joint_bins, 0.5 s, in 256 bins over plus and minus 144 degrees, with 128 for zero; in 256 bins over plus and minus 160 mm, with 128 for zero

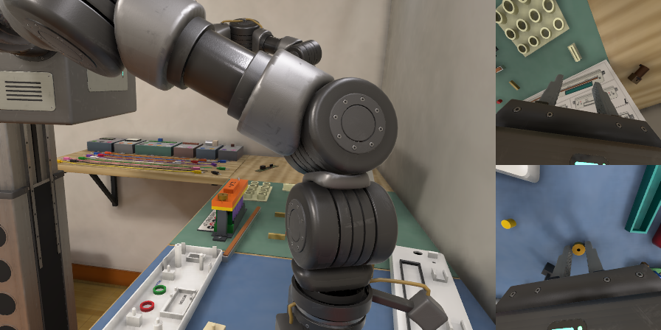R joints 88 46 -123 56 -59 17 -85, 564 -551 16, 0 0 -100, 17 -99 0, 26. L joints 101 22 -118 70 -71 18 90, 629 260 142, 0 0 -100, 76 66 0, 55. Torso joints 769. Camera 498 -830 337, -4 97 -23, 100 5 3

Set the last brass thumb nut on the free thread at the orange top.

132 130 128 132 125 127 128 32 128 128 128 128 128 128 128 128 128
